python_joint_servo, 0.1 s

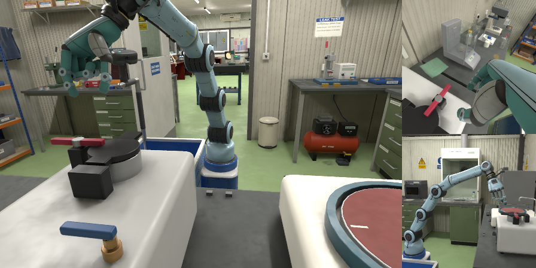R joints 102 31 -5 45 156 -80 -105, 27 -767 357, 13 -35 -93, -98 -16 -8, 31, tips 18 22 148, 18 89 149, 8 52 88, -12 48 78, -26 47 71. Camera 370 -1249 434, -17 92 -35, 99 17 -4
arm.servo_j([1.775, 0.538, -0.083, 0.778, 2.721, -1.390, -1.827])
arm.gripper.move(0.031)
arm.move_thumb(0.018, 0.022, 0.148)
arm.move_index(0.018, 0.089, 0.149)
arm.move_middle(0.008, 0.052, 0.088)
arm.move_ring(-0.012, 0.048, 0.078)
arm.move_little(-0.026, 0.047, 0.071)

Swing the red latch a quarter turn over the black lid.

finish()
